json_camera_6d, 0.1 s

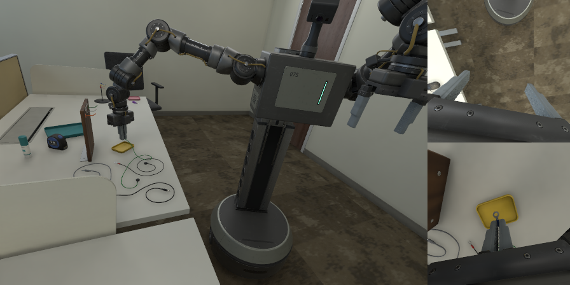R -433 -27 994, -9 90 43, 48 -34 81, 5. L 390 -42 495, -13 88 45, 99 12 5, 110. Camera 549, 13 -88 -45
{"right": {"position": [-0.433, -0.027, 0.994], "rotation": [-0.875, -0.276, 0.398, 0.476, -0.343, 0.810], "gripper": 0.005}, "left": {"position": [0.390, -0.042, 0.495], "rotation": [0.007, -0.457, 0.889, 0.991, 0.122, 0.055], "gripper": 0.110}}

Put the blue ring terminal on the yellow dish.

{"right": {"position": [-0.433, -0.021, 0.996], "rotation": [-0.874, -0.283, 0.394, 0.476, -0.345, 0.809], "gripper": 0.000}, "left": {"position": [0.390, -0.042, 0.495], "rotation": [0.007, -0.458, 0.889, 0.991, 0.122, 0.055], "gripper": 0.110}}
